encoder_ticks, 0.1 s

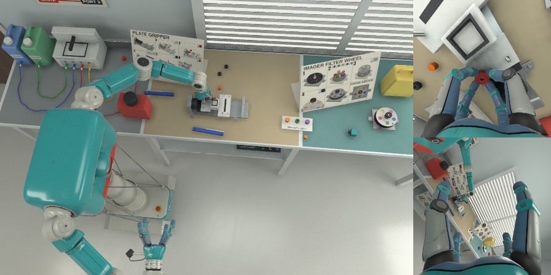R joints 40 42 9 97 128 -89 28, 420 -233 531, -10 99 -7, 92 12 36, 126, tips 0 -73 123, 72 0 123, 0 72 123, -72 0 123. L joints 38 57 -46 61 -108 71 -77, 494 514 66, 6 0 -100, 13 -99 0, 21, tips 0 18 124, 18 0 123, 0 -16 123, -16 0 123. Torso joints 618. Base. Camera 694 -318 1814, -9 32 -94, 99 10 -6
2507,2526,2150,3150,3509,1036,2368,126,0,-73,123,72,0,123,0,72,123,-72,0,123,2481,2699,1529,2745,816,2854,1174,21,0,18,124,18,0,123,0,-16,123,-16,0,123,618,0,0,2048

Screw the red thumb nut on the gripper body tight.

2507,2525,2149,3149,3509,1036,2368,126,0,-73,123,72,0,123,0,72,123,-72,0,123,2479,2699,1529,2747,816,2852,1169,24,0,19,123,20,0,122,0,-18,122,-18,0,122,618,0,0,2048
